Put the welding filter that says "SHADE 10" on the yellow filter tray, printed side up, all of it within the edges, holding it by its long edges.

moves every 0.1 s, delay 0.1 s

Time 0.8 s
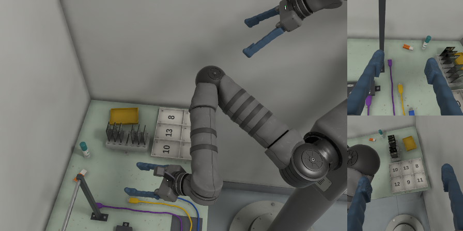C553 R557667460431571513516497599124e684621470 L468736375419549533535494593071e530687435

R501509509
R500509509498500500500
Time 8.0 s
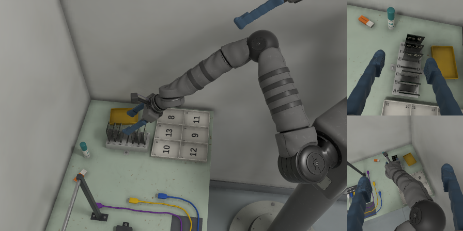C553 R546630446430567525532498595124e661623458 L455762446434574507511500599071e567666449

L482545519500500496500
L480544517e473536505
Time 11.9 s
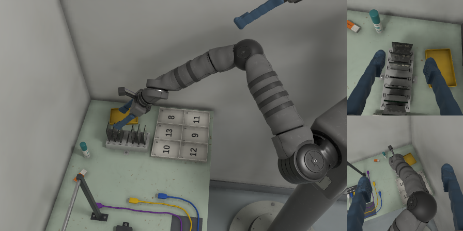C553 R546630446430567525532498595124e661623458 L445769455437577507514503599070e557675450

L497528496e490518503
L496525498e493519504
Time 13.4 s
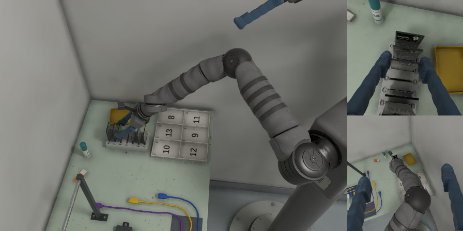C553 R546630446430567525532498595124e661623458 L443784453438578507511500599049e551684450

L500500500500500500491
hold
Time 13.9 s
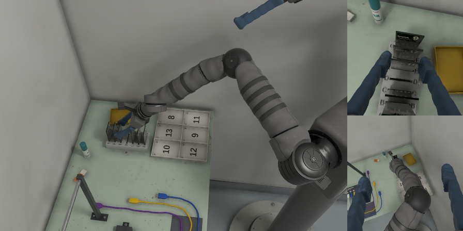C553 R546630446430567525532498595124e661623458 L443784453438578507511500599049e551684450

L501470500
L501464500
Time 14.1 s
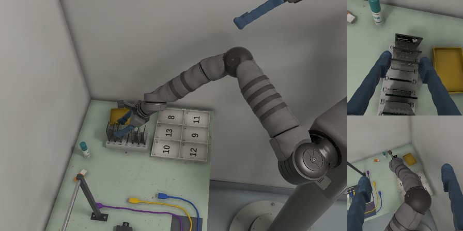C553 R546630446430567525532498595124e661623458 L443780454437578507512500599049e552683450

L500456503499501500500
L501450507497503500500
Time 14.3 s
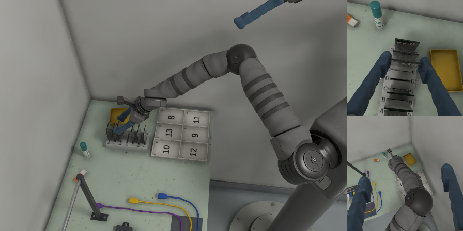C553 R546630446430567525532498595124e661623458 L443774454437578507512500599049e554680450

L502448514494506501500
L503451519492509501500e521489504
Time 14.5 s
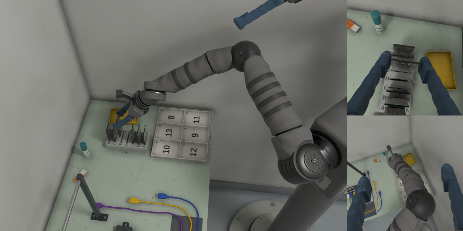C553 R546630446430567525532498595124e661623458 L443766455438578507514502599049e557677450

L503459521492509501500e516492503
L502469518493508501500
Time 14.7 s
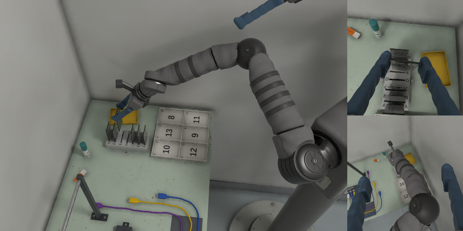C553 R546630446430567525532498595124e661623458 L444758458437578507519506598049e560675451

L501482511
hold
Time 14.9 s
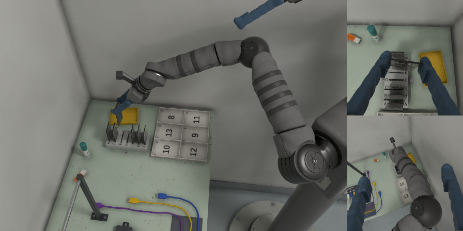C553 R546630446430567525532498595124e661623458 L444753461437578507523510597049e563674451

hold
L500499501
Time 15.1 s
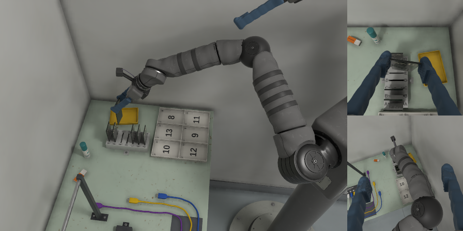C553 R546630446430567525532498595124e661623458 L444752462437578507524511596049e563673452

hold
hold
L500500500499502500500
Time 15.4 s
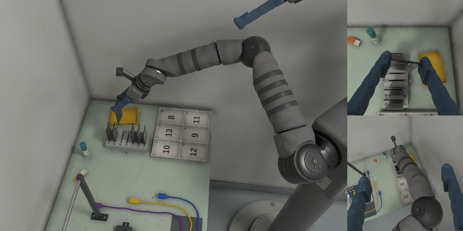C553 R546630446430567525532498595124e661623458 L444752462437578507524511596049e563673452

L500500500497505500500
L500500500493509501500
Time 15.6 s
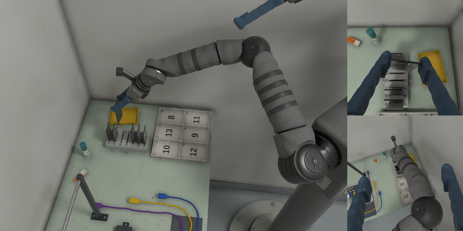C553 R546630446430567525532498595124e661623458 L444752462437578507525512596049e563673452

L500500500488514502500
L500500500483520503500
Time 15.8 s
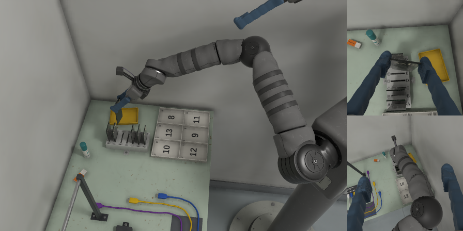C553 R546630446430567525532498595124e661623458 L444752462437578507530516594049e563673451

L500500500479526503500
L500500500475530503500e498494497
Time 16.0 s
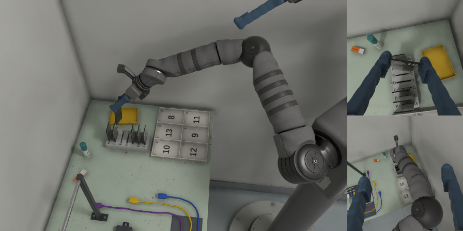C553 R546630446430567525532498595124e661623458 L444752462437577507540525588049e563673452

L500499500473532503500
L500500500472533503500
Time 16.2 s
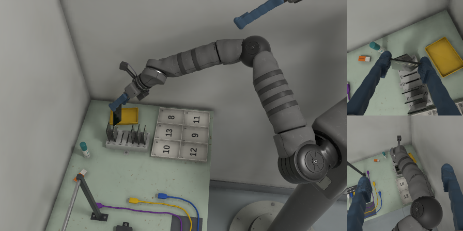C553 R546630446430567525532498595124e661623458 L444752462437577507554538575049e563673451

L500500500472533503500
L500500499472533504500e498493496
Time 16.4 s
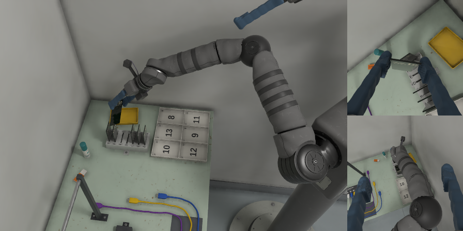C553 R546630446430567525532498595124e661623458 L444752462437577506563547562049e563672451

L500499500472534504500
L500500501472534503500
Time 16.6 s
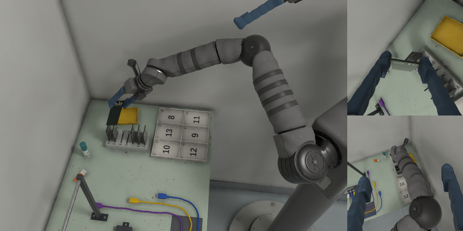C553 R546630446430567525532498595124e661623458 L444752462436577506573558535049e563671450

L500500503471534503500
L502500507471533503500e500497499
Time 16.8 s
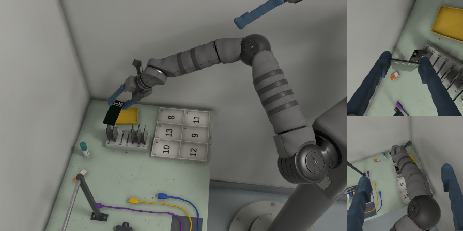C553 R546630446430567525532498595124e661623458 L444752462436576506576563517049e562669449

L503500512471533504500e502499500
L505502518471533503500
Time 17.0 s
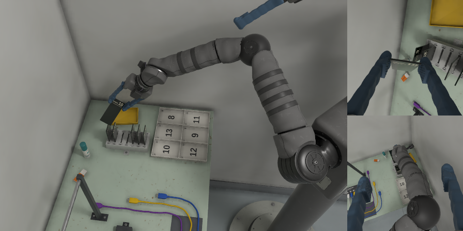C553 R546630446430567525532498595124e661623458 L444752463436576506576565491049e562669449

L506507523471534503500
L507520526471533503500
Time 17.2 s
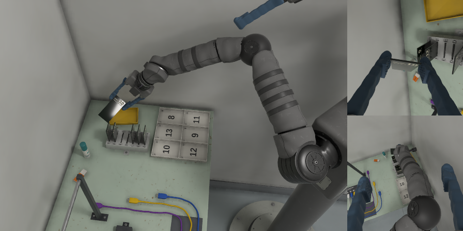C553 R546630446430567525532498595124e661623458 L445752465435576505571563467049e563669449

L507533529471533503500
L508549530471533503500e497534513
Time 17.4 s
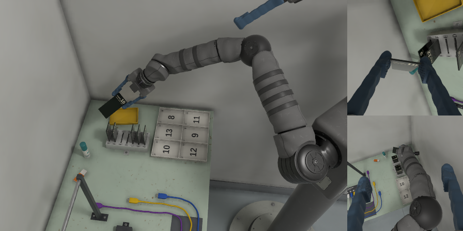C553 R546630446430567525532498595124e661623458 L446755470435576505558554439049e563671451

L508560531471533503500e495542514
L508567531472532503500e494549513
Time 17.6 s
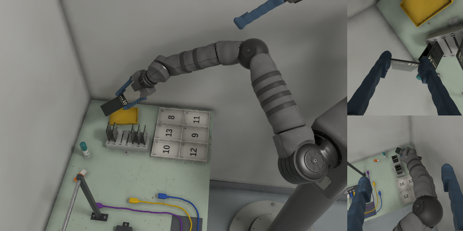C553 R546630446430567525532498595124e661623458 L447763475435576504544543421049e563677453

L507570529474530503500e495554512
L507567526477526503500e497557511
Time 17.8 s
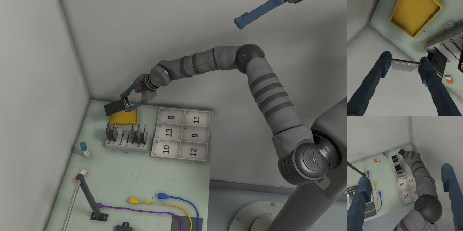C553 R546630446430567525532497595124e661623458 L448775480434575504528529409049e562684455

L506562522481522502500e499556508
L505549517487516502500
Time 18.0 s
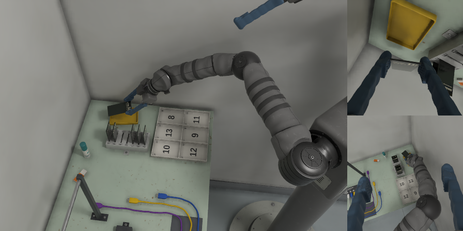C553 R546630446430567525532497595124e661623458 L449783484434575504517520403049e561694457

L503536512491511501500
L502521507
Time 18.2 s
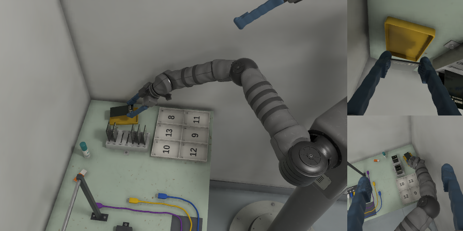C553 R546630446430567525532497595124e661623458 L450794487434575504505509401049e561703458

hold
hold
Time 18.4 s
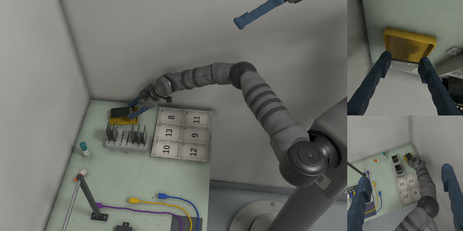C553 R546630446430567525532498595124e661623458 L450797488434575504502507400049e561707458

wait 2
L501501500
L501503500500501500500
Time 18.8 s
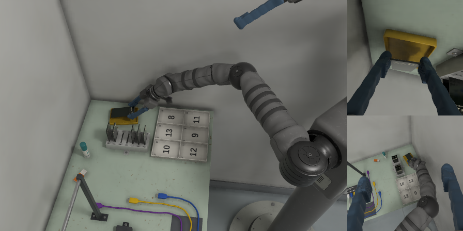C553 R546630446430567525532498595124e661623458 L450798489434575504501507400049e561708458

L502506500
L502507500499501499500
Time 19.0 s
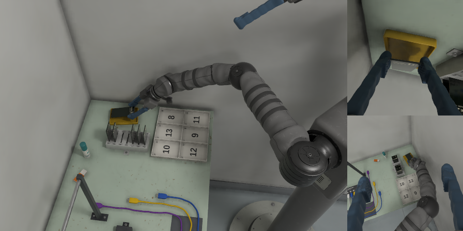C553 R546630446430567525532498595124e661623458 L451798489434575504501507400049e561708458

L502508500
L501507500
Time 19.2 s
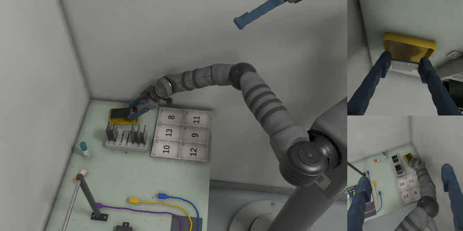C553 R546630446430567525532498595124e661623458 L451799489434575504501506400049e561708458

L500507500
L500507500
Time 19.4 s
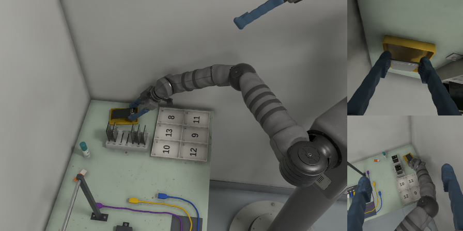C553 R546630446430567525532498595124e661623458 L451800489434575504500506400049e561709458

L500507500
L500507500
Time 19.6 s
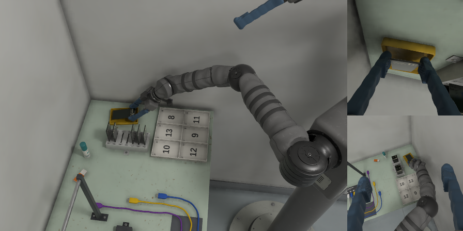C553 R546630446430567525532498595124e661623458 L451801489434575504500506400049e560710458

L500505500
L500503500
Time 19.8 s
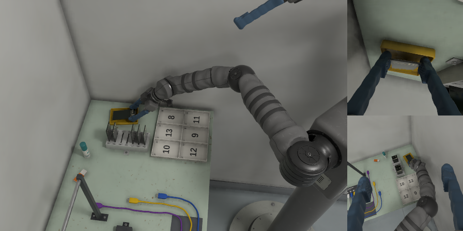C553 R546630446430567525532498595124e661623458 L451803489434575504500506400049e560711458

hold
hold
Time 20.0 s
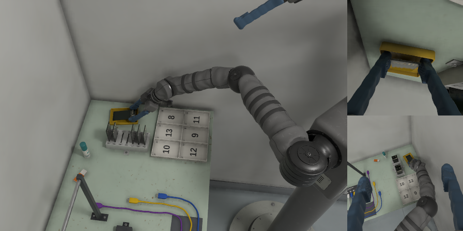C553 R546630446430567525532498595124e661623458 L451803489434575504500506400049e560712458

L500501500500500500510
L500500500500500500503
hold
L500500500
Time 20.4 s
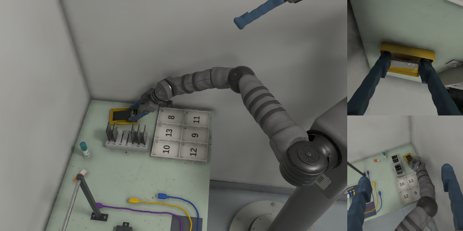C553 R546630446430567525532498595124e661623458 L451803489434575504500506400049e560712458

hold
hold
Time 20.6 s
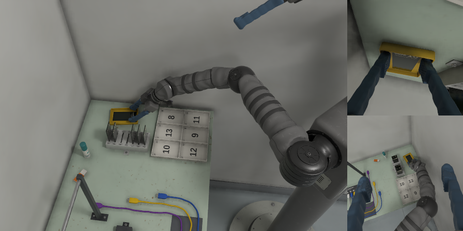C553 R546630446430567525532498595124e661623458 L451803489434575504500506400052e560712458

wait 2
L500500500500500500497
hold
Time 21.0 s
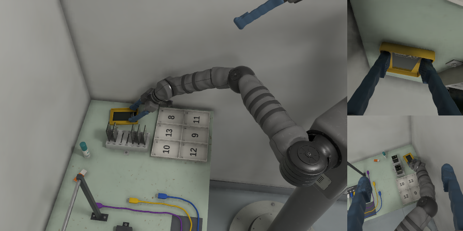C553 R546630446430567525532498595124e661623458 L451803489434575504500506400052e560712458

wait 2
L500497500
L500492500
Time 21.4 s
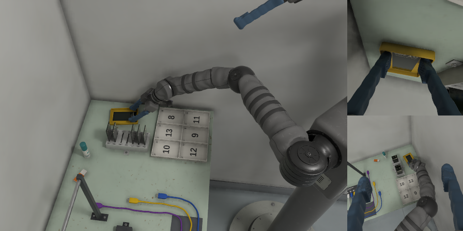C553 R546630446430567525532498595124e661623458 L451803489434575504500506400049e560712458

L500484500
L500476500
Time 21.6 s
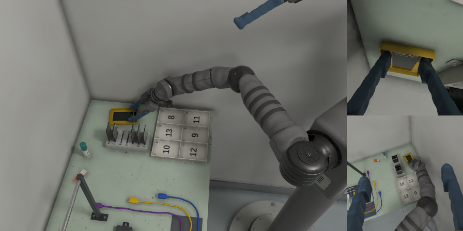C553 R546630446430567525532498595124e661623458 L451803489434575504500506400049e561711458

L501468497500499500512
L502458492e506459500
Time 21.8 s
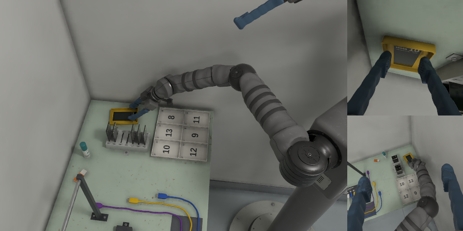C553 R546630446430567525532498595124e661623458 L451799489434575504500506400049e561709458

L504451487500500500525e507450498
L505448483
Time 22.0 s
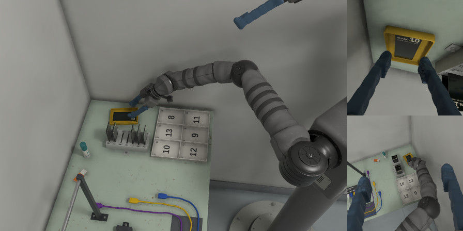C553 R546630446430567525532498595124e661623458 L451795488434575504501506400049e562703459

L505453483500500499531
L504461485
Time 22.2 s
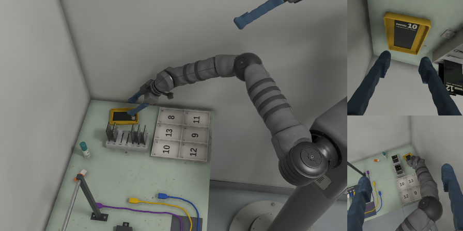C553 R546630446430567525532498595124e661623458 L452784485434575504500506400061e564694458

L503473489
L502485493
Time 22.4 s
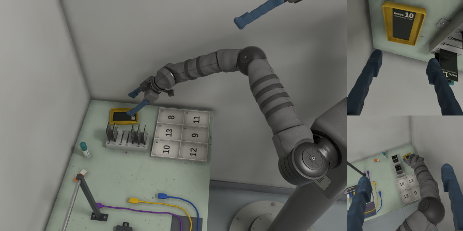C553 R546630446430567525532498595124e661623458 L453777483434575504500506400080e565687457

hold
hold
